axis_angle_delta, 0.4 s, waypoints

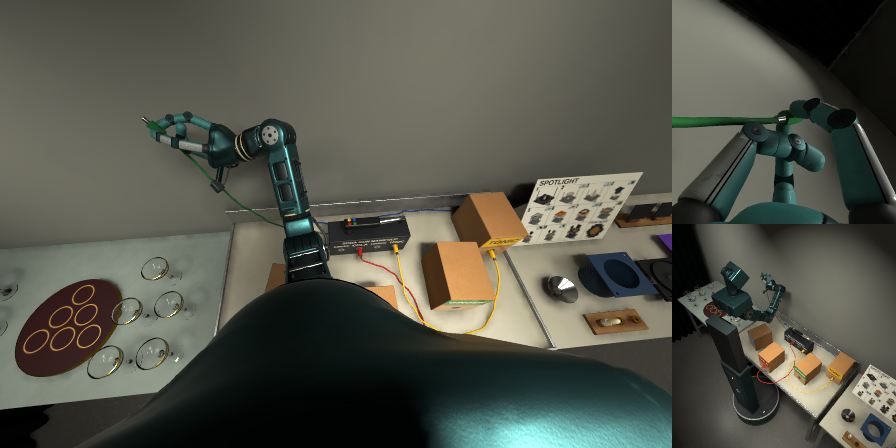R 578 262 1389, 17 93 34, -7 -33 94, 24, tips 0 30 106, 14 8 153, -13 8 152. Base. Camera 97 -14 1708, 50 -11 -86, -20 -98 0

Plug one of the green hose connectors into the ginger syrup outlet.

position: -6.0 -1.0 13.7; rotation: 0.93 -0.23 -0.29 12.3; gripper: 0.9; thumb: 0.0 0.0 0.0; index: -1.6 -0.9 -0.9; middle: 1.6 -0.9 -0.9
base: 0.0 0.0 0.0
